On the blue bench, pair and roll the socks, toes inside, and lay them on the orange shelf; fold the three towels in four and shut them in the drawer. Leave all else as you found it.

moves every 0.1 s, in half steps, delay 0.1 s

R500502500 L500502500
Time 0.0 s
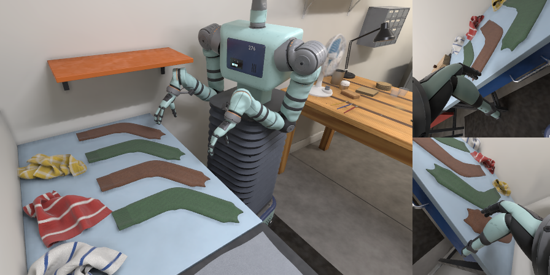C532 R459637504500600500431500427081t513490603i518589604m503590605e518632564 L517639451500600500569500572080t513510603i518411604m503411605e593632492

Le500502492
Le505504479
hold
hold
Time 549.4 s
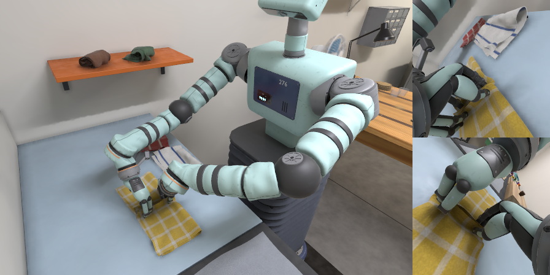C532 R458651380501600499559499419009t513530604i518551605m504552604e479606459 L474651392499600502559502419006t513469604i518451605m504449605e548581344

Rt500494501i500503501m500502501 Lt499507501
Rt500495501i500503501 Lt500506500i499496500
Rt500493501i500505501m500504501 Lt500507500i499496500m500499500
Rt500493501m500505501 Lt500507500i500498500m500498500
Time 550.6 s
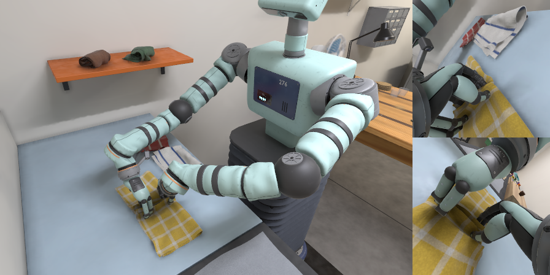C532 R458651380501600500559499419023t513521605i518557605m504557605e479606459 L474651392499600502559502419006t513468602i518450604m504448604e548582344

Rt501513497i500494498m500496499 Lt500500501m500501500
Rt501508498i500496498m500498499 Lt500502500i500499500m500499500
Rt500498500i500502500m500502500 Lt500506501i500495501m500496501
Rt499491501i500505501m500504501 Lt499510501i500493501m500494501
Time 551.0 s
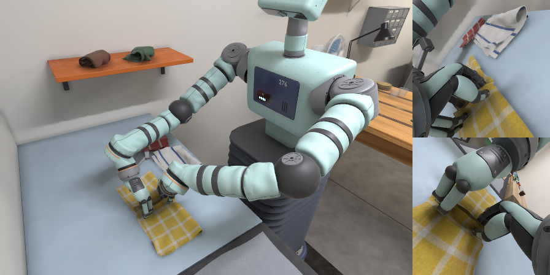C532 R458651380501600500559499419010t513530603i518553604m504554604e479606459 L474651392499600502559502419007t513469603i518449604m504448604e548582344

Rt499490502i500505502m500504502 Lt499510502i500493501m500494501
Rt499490502i500505502m500504502 Lt500509502i500494501m500494501
Rt500492502i500505501m500504502 Lt500507502i500496501
Rt500491501i500506500m500507501 Lt500509500i500496500m500495500
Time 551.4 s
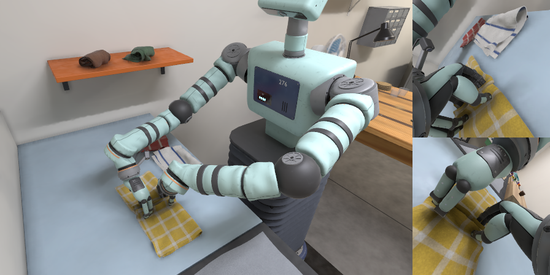C532 R458651380501600499559499419023t512522604i518557606m504557605e479606459 L474651392499600502559502419023t512478604i518442605m504442605e548581344

Rt500492501i500506500 Lt500509500i500498500m500498500
Rt500493500i500505500m500506500
Rt501494500i500500499 Lt500506500i500499500m500499500
Rt501493499i500501499m500506500 Lt501506500i500497500m500498500
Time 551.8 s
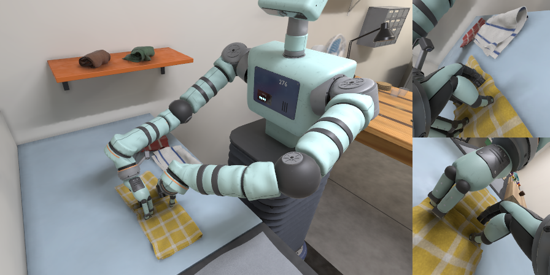C532 R458651380501600500559499419035t512515605i518563605m504563605e479606459 L474651392499600502559502419033t512485604i518439605m504439605e548581344

Rt501493500
Rt501492499i500503500m500507500 Lt501507500i500496500m500496500
Rm500506501 Li500497500
hold
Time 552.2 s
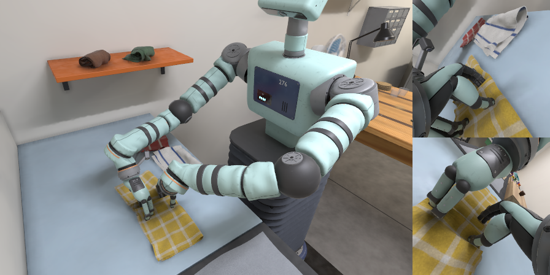C532 R458651380501600500559499419044t513510604i518565605m504567605e479606459 L474651392499600502559502419041t513490604i518436605m504436605e548581344

Rt500502500i500499500m500501500 Lt500502500m500498500
Rt500511500i500495500m500497500
Rt501518499i500491499m500495500 Lt499500500
Rt501518498i500491499m500494500 Lt500501500
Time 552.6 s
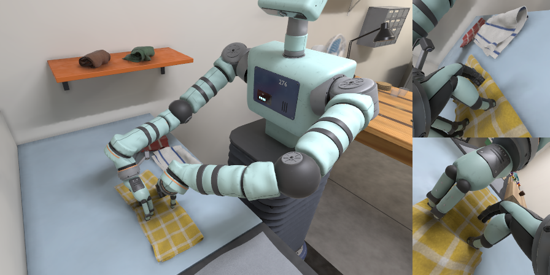C532 R458651381501600499559499419040t513512604i518563605m504567605e479606459 L474651392499600501559502419044t513491604i518435605m504434605e548581344

Ri500493499m500495500 Lt500495500i500503500m500501500
Rt500504500m500496500 Lt500490499i500506499m500503499
Rt499499501i500498500m500497500 Lt500487499i500508499m500504499
Rt499496501i500501500m500500501 Lt500491500i500504500m500502500
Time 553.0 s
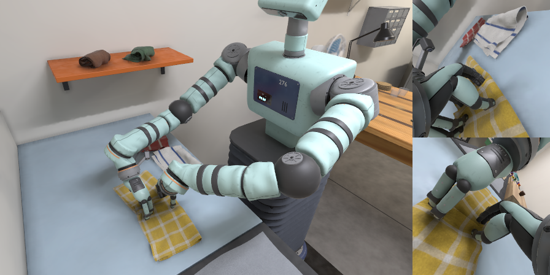C532 R458651380501600499559499419020t514525603i518556604m504561604e479606459 L474651392499600501559502419036t513486604i518438605m504436605e548581344

Rt499491501i500507501m500504501 Lt500501501i500496501m500498501
Rt499486501i500512501m500507501 Lt500508501i500491501m500495501
Rt499487501i500511501m500508501 Lt500509500m500495500
Rt500488501i500508501m500508501 Lt500509500i500494500
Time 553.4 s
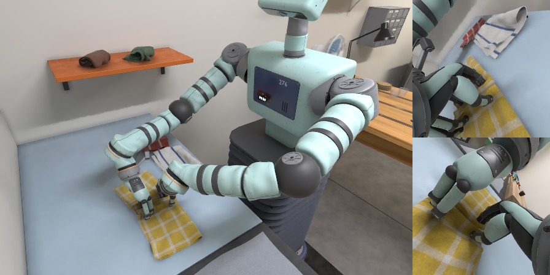C532 R458651380501600499559499419034t513517604i518563605m504564605e479606459 L474651392499600502559502419036t513484604i518435606m504434605e548581344

Rt500491501i500505501m500506501 Lt500508500
Rt500493501i500504500m500505501
Rt501495500 Lt500505500m500499500
Rt501494499i500504499m500506500 Lt500506500i500497500m500497500
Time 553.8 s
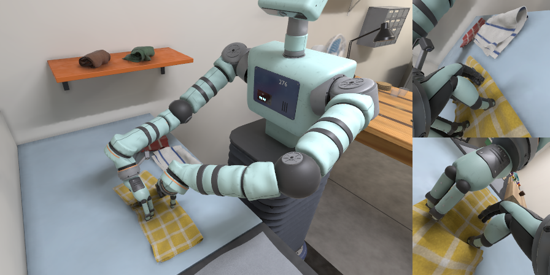C532 R458651380501600499559499419049t512508605i518570606m504569605e479606459 L474651392499600502559502419047t513491604i518431606m504432605e548581344

Ri500502500 Lt500506500
Ri499500500 Li500498500
Rt500495500i500501500m500506500 Lt500505500i500498500m500498500
Lt500505500i500497500m500497500
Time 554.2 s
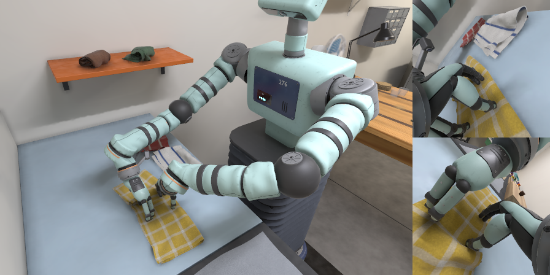C532 R458651380501600499559499419056t513504604i517572605m503573605e479606459 L474651392499600501559502419053t513495604i518429606m504429605e548581344

Ri500503500m500506500
Rt500496500i500503500m500507500 Lt500506500i500496500m500496501
Rm500507501
Rt500493500i500504500m500508501 Lt501507499i500495499m500495500
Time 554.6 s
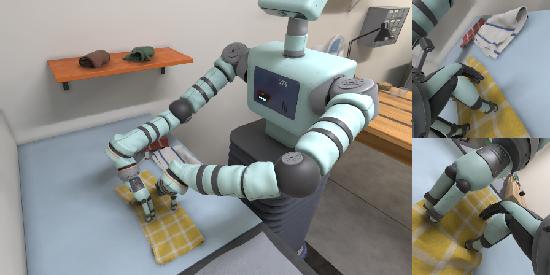C532 R458651380501600500558499419063t513501604i518575605m503578605e479606459 L474651392499600502559502419062t512500604i518425606m504425605e548581344

Ri500504500m500507501 Li500496500m500495500
Lm500495500
Ri500501500 Lt500502500m500495500
R502500501t500502500i500498500m500501500 L502498501t500500501
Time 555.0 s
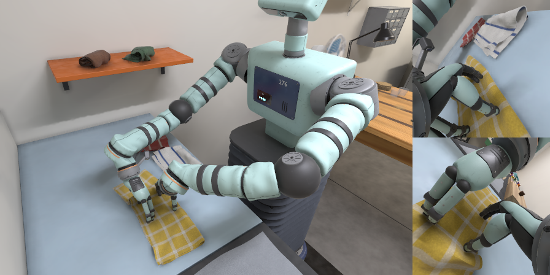C532 R458651380501600499558499419070t513497605i518579605m503580605e479606459 L474651392499600502559502419070t513505604i518421606m503422605e548581344

R502494501t500510501i500493501m500497500 L502492501t500499501
R502490501t501517501i500489501m500493500 L500488500t500495501i500501500m500501500
R502486501t501516500i500490500 L502486501t500488501i499505500m500505500
R502490501t500495499i500506499m500501500 L502490501t500499500i499500500m500501500
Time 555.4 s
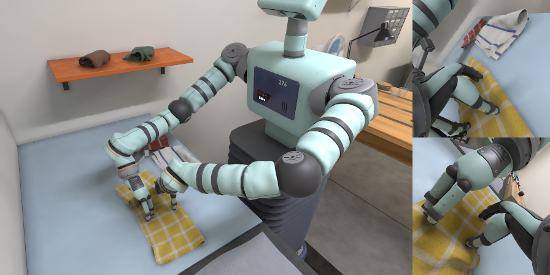C532 R458649380501600500558499419049t513511605i518569606m504576605e479606460 L474648392499600502559502419066t513500605i518422606m503421605e548580343

Rm500503500 Lt500499500i500501500m500501500
Lt500503499i500498500
Rt500499500i500499500m500498500 Li501500500m500502500
Rt500504500i500497500m500499500 Lt500497500i500503500m500504500
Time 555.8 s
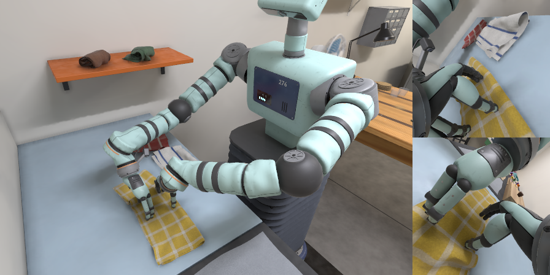C532 R458648380501600500559499419064t513502605i518578605m503578605e479605460 L474648392499600502559502419065t513500605i518422606m503422605e548579343

Rt500501500i500499500 Lt500498500i500501500m500501500
Rt500502500i500499500m500499500 Lt500492501i500504500m500502500
Rt500508500i500495500m500496500 Lt500498500i500501500
Rt499500500i500499500m500500499 Lt500495500i500503500m500503500
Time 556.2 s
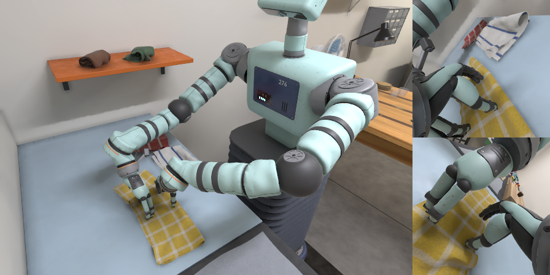C532 R458648380501600500559499419057t513506605i518574605m504576605e479605460 L474648392499600502559502419057t513495605i518426606m504424605e548579343

Rt500505500i500496500m500498500 Lt500502500i500499500m500501500
Rt500499500i500499500 Lt500497500i500504500m500504500
Ri500499500m500499500 Lt500497500i500502500m500502500
Rt500507500i500495500m500497500 Lt500501500i500499500m500501500
Rt501513499i500491500m500495500 Lt500502500i500499500
Rt500499500i501500500m500499500 Lt500495500i500504500m500503500
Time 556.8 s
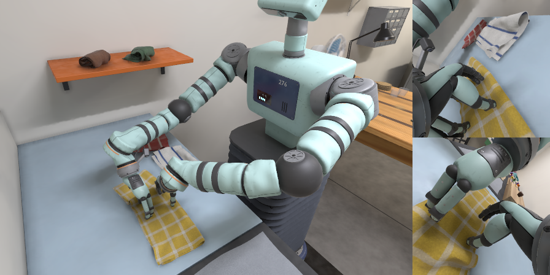C532 R458648380501600500559499419048t513511605i517569605m504573605e479605460 L474648392499600502559502419053t513494605i518427606m504428605e548579343

Rt500495500i500502500m500498500 Lt500501500i500499500m500501500
Ri500505500 Lt500501500i500499500
Rm500499500 Lt500494499i500504499m500503499
Lt500501500i500499500m500501500
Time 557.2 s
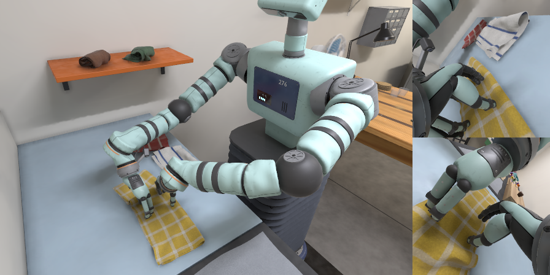C532 R458648380501600500559499419049t513509605i518570605m504571605e479605460 L474648392499600502559502419053t513494605i518427606m504429605e548579343

Lt500495500i500503500m500502500
Lt500502500i500499500m500499500
Lm500499500
hold
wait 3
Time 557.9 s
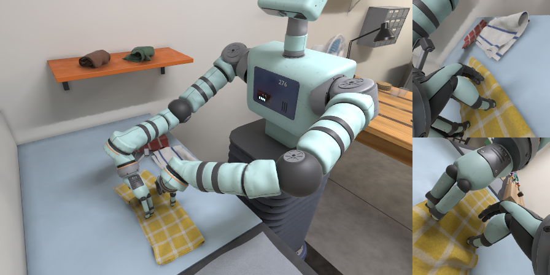C532 R458648380501600500559499419050t513509605i518571605m504571605e479605460 L474648392499600502559502419050t513492605i518429605m504430605e548579343

L502500504
hold
hold
R503506502 L503508502
R503512502 L504514501
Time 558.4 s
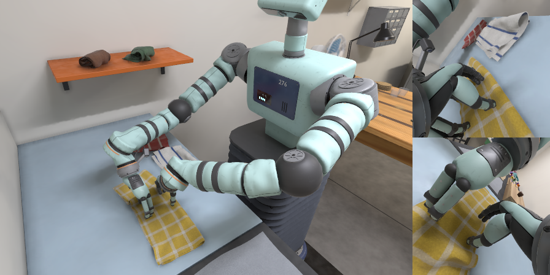C532 R458648380501600500559499419050t513509605i518571605m504571605e479606460 L474648392499600502559502419050t513492605i518429605m504430605e548580343

R504516501 L504516501
R504514501 L504514501
R503508502 L503510499
R503506502 L502504501
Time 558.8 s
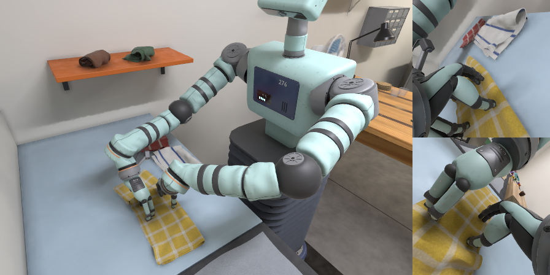C532 R458651380501600500559499419050t513508605i518571605m504570605e479606460 L474651392499600502559502419050t513492605i518429605m504430605e548581344

hold
Rt501502500i500498500m500498500 Lt500498500i500503500m500502500
Rt501506500i500497500 Lt500494500i500504500
Rt501512499i500493500m500496500 Lt501488499i500508500m500504500
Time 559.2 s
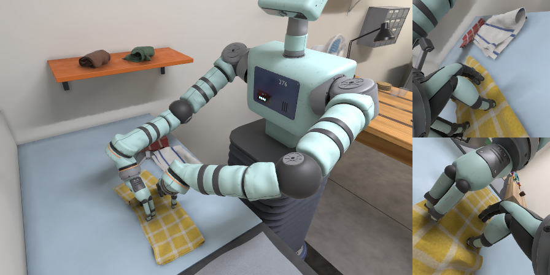C532 R458651380501600500559499419048t512508605i518569605m503569605e479606460 L474651392499600501559502419047t512491605i518431605m504431605e548581344

Rt501518498i500489499m500494500 Lt501482498i500511499m500506499
Rt501517497i500489498m500493499 Lt501483497i500510499m500507499
Ri500491498m500493499 Li500508499m500507499
Rt500505499i500495499m500495500 Lt500495499m500505500
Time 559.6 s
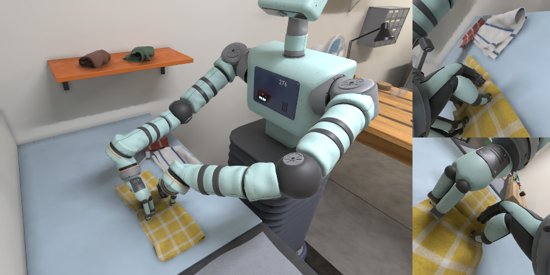C532 R458651380501600500559499419022t513525602i518558604m504562604e479606460 L474651392499600502559502419021t513474602i518442605m504438604e548582344

Rt500499501i500499501m500498501 L502502501t500502501i500501500m500502500
Rt500493502i500503501m500501501 Lt500508502i500496501m500499501
Rt499490502i500505501m500503501 Lt499511502i500494501m500497501
Rt499490502i500506501 Lt499510502i500494501m500497501
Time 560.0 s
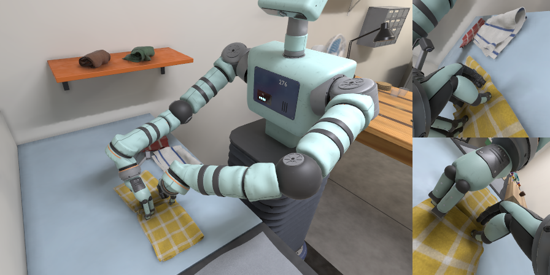C532 R459651380501600499559499419026t513522604i518559605m503561604e479606460 L474651392499600502559502419025t513478604i518441605m504439605e548582344

Rt499491501i500505501m500503501 Lt499509501i500495500
Rt500493501 Lt500508501i500496500
Rt500494500i500502500m500502501 Li500499500
Rt500499500i500498500m500499500 Lt500501500i500503500m500502500
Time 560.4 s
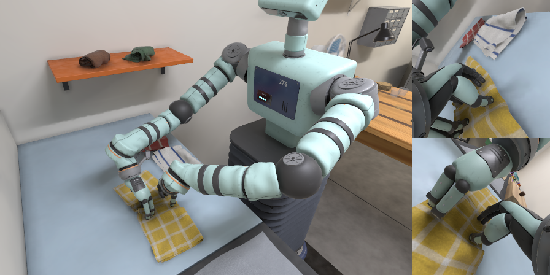C532 R459651380501600500559499419035t512515605i518564606m503563605e479606460 L474651392499600502559502419035t512485605i518436605m504437605e548581344

Rt501507499i500496499 Lt501493499
Rt501514498i500492498m500497499 Lt501486498i500507499m500504499
Rt501519496i500489498m500495499 Lt502481496i500509498m500505499
Li500509498m500505498
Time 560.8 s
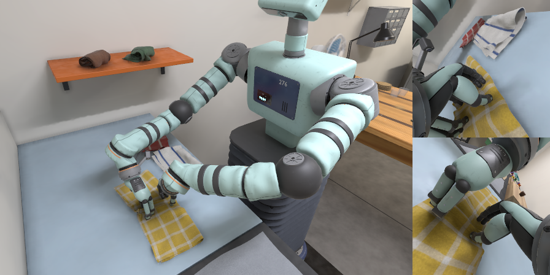C532 R458651380501600500559499419020t513526603i518557604m504560604e479606460 L474651392499600502559502419019t513474603i518443604m504441605e548581344

Rt501510498i500493499m500496500 Lt501489497i500507499m500505499
Rt501507499i500494499m500496500
Rt501506499i500494499m500496500 Lt500496499i500504499m500504500
Rt500506498i499494499m500496500 Lt500496499i500504499
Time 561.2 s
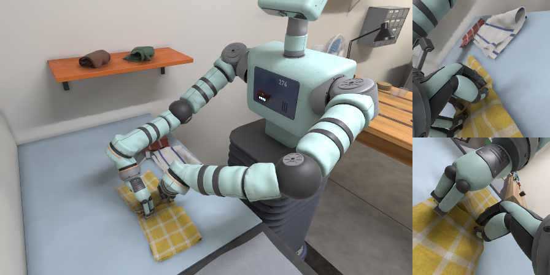C532 R458651381501600500559499419007t514533602i518551604m504555604e479606460 L474651392499600502559502419004t514464600i518449603m504446604e548582344

Rt500507498i499494499m500496500 Li500504499m500503500
Lt500496499i499504499m500503499
Ri500494498m500497499
Rt501508497i500493498m500497499 Lt500496499i500504499m500503500
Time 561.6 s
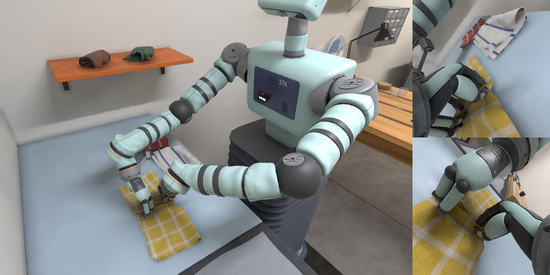C532 R458651381501600500559499419004t513534602i517550604m504552604e479606460 L474651392499600502559502419000t514462600i517451603m504449603e548582344

Li500505499
Lt500496499
Rt501508497i500493498m500498500 Lt500495499m500503500
Lt500494498i500506498m500503499
Rt501509497 Lm500503499
Rm500498499 Lt500494498i500507498m500503499
Ri499493498
Lm500503499
Rm500497499 Lt500493497
Rt501510496i500492497 Li499507497m500503499
hold
R499502502 L502500501
L502498501
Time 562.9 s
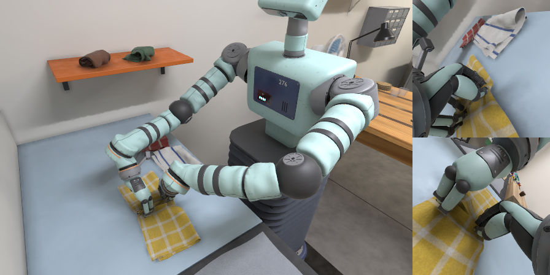C532 R458651381501600500559499419002t513534602i518548604m503549604e479606460 L474651392499600502559502419000t514462601i517451604m503452604e548581344

R500500500t501506498i499496498m500499500 L500498500t500497499i500505499m500501500
R502498501t500497501i500502500m500502501 L500498500t499506502i501500500m500497501
R502498501t500489502i500507501m500506501 L502496501t499514503i501494501m500493501
R502496501t500490502m500504501 L502496501t499512503i500496501m500495501
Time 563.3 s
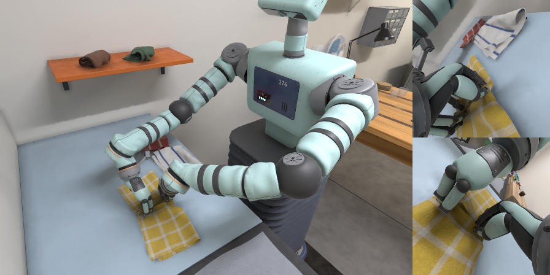C532 R458650381501600500559499419004t513533603i518549604m503550604e479606460 L474650392499600502559502419001t513464602i518451604m503451604e548581343

R502496501t500487502i500509502m500507501 L502496501t500513502i500492501m500492501
R502496501t500495501i500503501m500502501 L502496501t500505500i500498500m500498500
R502496501t500493500i500506500m500506500 L502496501t500507500i500493500m500494500
R502498501t500499500i500501500m500501500 Lt500501500i500499500m500499500
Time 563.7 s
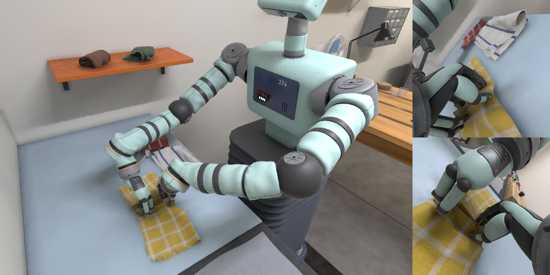C532 R458649381501600500559499419023t513521605i518557606m503557606e479606460 L474649392499600502559502419021t513478604i518444605m503443605e548580343

R502498501t500494500i500506500m500506500 L502498501t500506500i500494500m500494500
R502496501t500499500i500501500m500502500 L502496501t500502500i500499500m500498500
R502496501t500494500i500506500m500507500 L502496501t500507500i500493500m500493500
R501496503t500499500i500501500m500501500 L503496499t500502500i500498500m500499500
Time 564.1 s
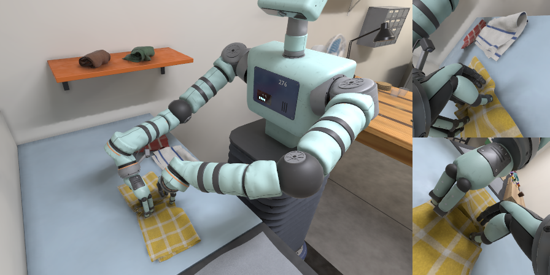C532 R458648381501600500559499419031t513518605i518561606m503561605e479606460 L474648392499600502559502419029t512482605i518440605m503439605e548580343

R496490509t500494500i500506500m500506500 L510490492t500507500i500493500m500494500
R493484514t500499500i500501500m500501500 L515484486t500502500i500499500m500499500
R490482518t500493500i500506500m500506500 L517482482t500507500i500494500m500493500
R490480518t500498500i500501500m500501500 L517480482t500502500i500499500m500499500e515480486
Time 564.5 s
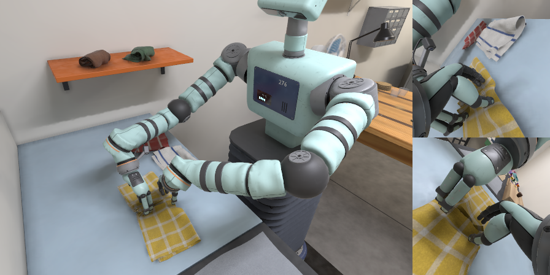C532 R457646383501600500559499419039t513514605i518565606m503565606e477606463 L476645390499600502559502419039t512487605i518435605m503435605e551577340

R490480518t500493500i500506500m500506500 L517480482t500507500i500493500m500494500e515478486
R490482518t500499500i500501500m500501500 L517480482t500502500i500498500m500499500
R490484518t500494500i500507500m500506500 L517480482t500507500i500493500m500493500
R490482518t500494500i500506500m500506500 L514482483i500495500m500494500
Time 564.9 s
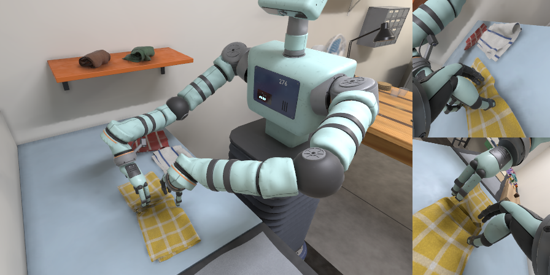C532 R454641386501600500558499419048t512509605i518569606m503570606e475605465 L480640385499600502559502419049t512492605i518430605m503430605e555573336

R495490511 L510490490
Li500498500
R502500501
hold
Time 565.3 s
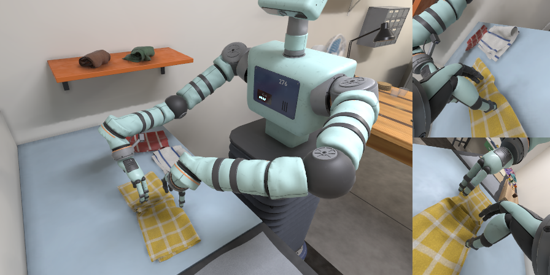C532 R453639388501600500559499419059t512503605i518575606m503575606e474604466 L481638383499600502559502419059t512496605i518425606m503425605e557572335

R503502499t500501500i500499500m500498500 L501504503t500499500i500501500m500502500
R506508492t500502500m500499500 L493510510500502500500t501495500i500503500
R511516481497502501500t501508500i500496500m500497499 L484516516502502501500t500499500i500501500
R511518476t500503500i500497500m500497500 L480518518503502502500t500498500i500501500
R511518476498502499500t500502500i500499500m500498500 L479520520t500492500i500505500m500504500
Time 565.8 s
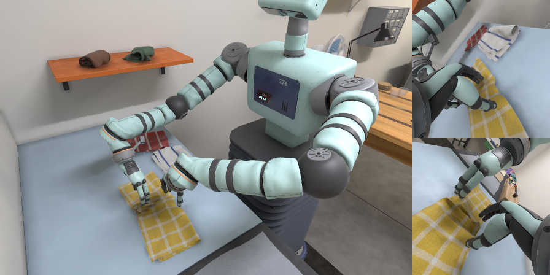C532 R455642384501600499558498418052t513508605i518572606m503573605e476605464 L478641386499600503558503418055t513494605i518426606m503426605e554575338

R513518477497502498500t500508500i500495500m500495500 L479520520502502504500t500497500i500503500
R512518479t500502500i500497500m500497500 L482518519t500494500i500504500
R508516488t500504500i500497500 L489518512502500501500t500502500i500501500
R504514498t500498500 L498516503
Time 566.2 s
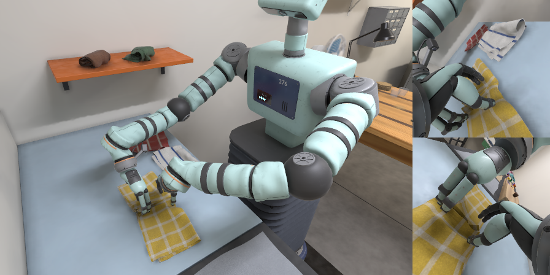C532 R457645380502600497557496418045t513512605i518569606m503569605e478604460 L474644390497600504557505418046t513489605i518430606m503430605e550580342

R502516501500502500500 L502516501i500499500
R502516501 L502516501
R502516501 L502516501
R502516501 L502516501
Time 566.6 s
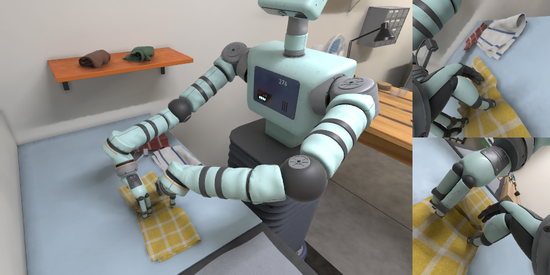C532 R457649380502600497556496418046t513510605i518569606m503569605e479605459 L474648390497600505557506418049t512491605i518430606m503430605e550582343

R502514501 L502516501
R502514501 L502514501
L502510501
hold
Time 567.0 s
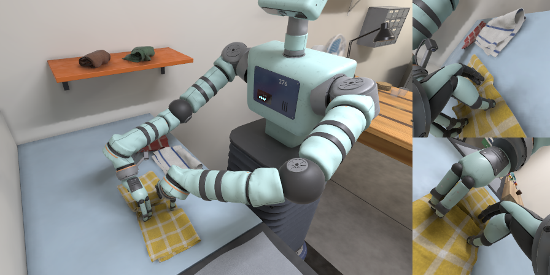C532 R457650379502600497556497418047t513509605i518569606m503569605e479605459 L474650390497600505557506418049t512492605i518430606m503430605e550584343

hold
Rt501502500i500499500m500498500 Lt501498500i500502500m500502500
R501508503t501506499i500496499 Lt501495500i500503500
Rt501514498i500491499m500495499 Lt501498500i500502500
Rt502520497i499488498m500493499 Lt501494500i500503500m500502500
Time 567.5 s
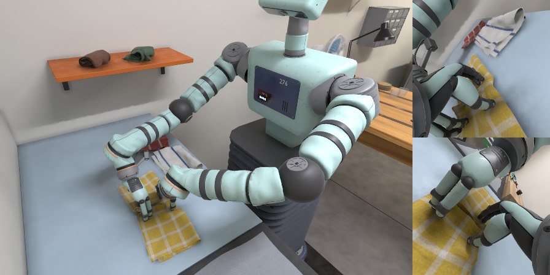C532 R457651380502600498556497418043t512511604i518566605m503568605e479605459 L474650390497600504557505418047t512491605i518432606m503431605e550584343

Ri499490499m500493499 Lt501488499i500506499m500504499
Rt501508499i500494499m500494500 Lt500499500i500501500m500501500
Rt500501500m500496500 Lt501493500i500504500m500503500
Rt499498501i500499500 Lt501489498i500508499m500505499
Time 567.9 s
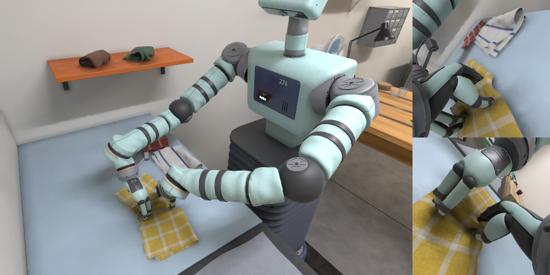C532 R457651380502600497556497418018t514527602i517556604m503560604e480605459 L474651389497600504557505418039t513486604i518435605m503434605e550584343

Rt499496501i500501500m500500501 Lt501483497i500512498m500507499
Rt499492502i500505501m500503501 Lm500507499
Rt499489502i500507501m500505501 Lt500494500i500504500
Rt499489502i500506501 L502502501t500500501m500503500
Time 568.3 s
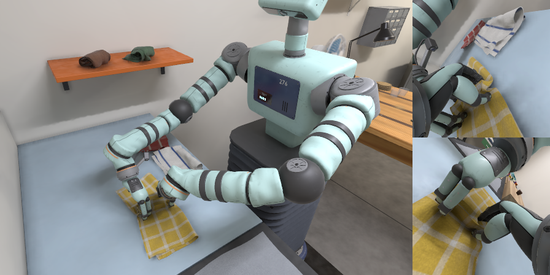C532 R457651379502600497556496418021t513525603i517558605m503559605e480605459 L474651390497600505557505418016t513472602i518445604m503441604e550584343

Rt499489501m500504500 Lt500503502i500500501
Rt499490501m500503500 Lt500503501m500502500
Rt500490501i500501500 Lt500504501m500502501
Rt500496501i500499500m500498500
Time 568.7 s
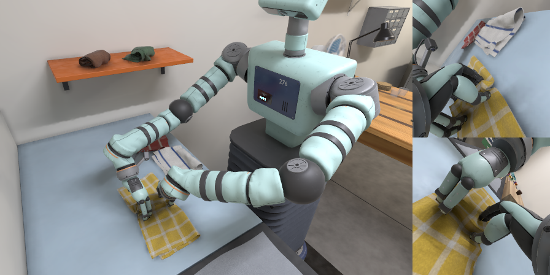C532 R457651379502600497556497418034t512517604i517563605m503564605e479605459 L474651390497600505557506418016t513473603i518446605m503443604e550584343

Rt501505500i500497500m500499500 Lt500505501i500498500m500499500
Rt501513498i500493499m500496500 Lt500507501i500495500m500496500
Rt502519496i500490498m500495499 Lt500509501i500493500m500494500
Rt501515496
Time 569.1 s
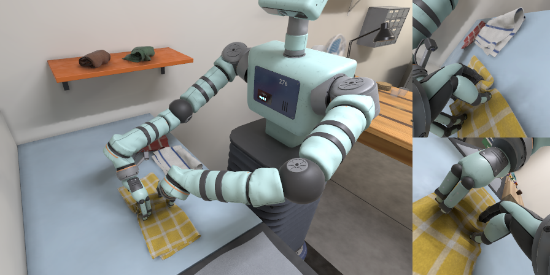C532 R457651380502600498556497418021t513525603i517557604m503561605e479605459 L474651390497600505557506418023t513477604i518441605m503441605e550584343

Rt500506499i500496500 Lt499509501
Rt500499501i500500501 Lt499508501
Rt500496502i500501501m500499501 Lt499504501i500501500m500502500
Rt500495502i500502501m500500501 Lt500496500m500501500
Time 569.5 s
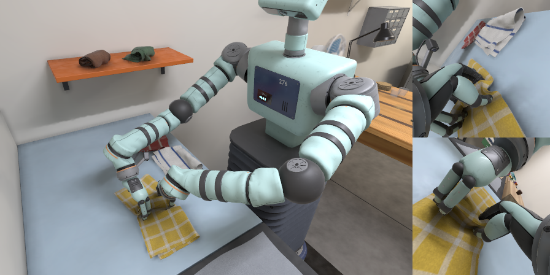C532 R457651380502600497556496418013t514531602i517553604m503558604e480605459 L474651390497600505557505418030t513482604i518439605m503438605e550584343

Rt499492502i500504501m500501501 Lt501489498i500505499m500503499
Rt499490502i500505501 Lt501483496i500509498m500504498
Rt499490502i500505501 Lt501487497m500504499
Rt499490501i500504500 Lt500495499i500503500
